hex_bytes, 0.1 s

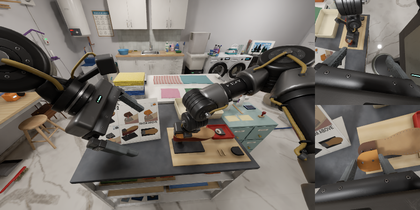R 132 466 367, -2 90 43, 100 -1 7, 60. L -54 200 174, 64 75 15, -1 20 -98, 110. Base. Camera 664, 0 60 80, 100 0 0

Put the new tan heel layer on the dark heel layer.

84380682C8008008008A9800800800800800800000800800800
